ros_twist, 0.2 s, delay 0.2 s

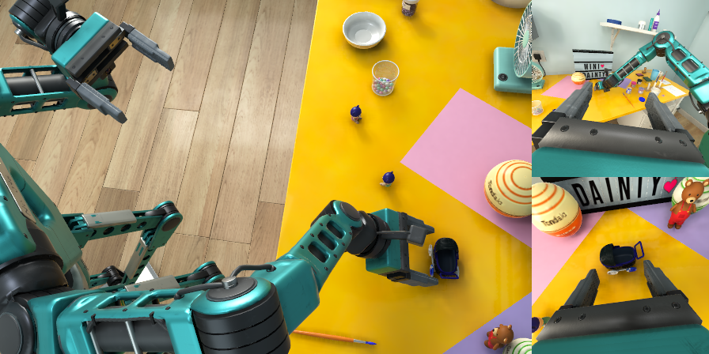R 573 -423 33, 57 -47 -67, -63 -78 0, 79. L 332 -32 315, 30 -95 -11, -96 -29 -4, 94. Camera 271 -517 932, 17 38 -91, 81 -58 -9

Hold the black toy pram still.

right_twist: {linear: {x: 0.013, y: -0.012, z: -0.015}, angular: {x: 0.00, y: 0.00, z: 0.00}}
right_gripper: {position: 0.079}
left_twist: {linear: {x: 0.000, y: 0.000, z: 0.000}, angular: {x: 0.00, y: 0.00, z: 0.00}}
left_gripper: {position: 0.094}
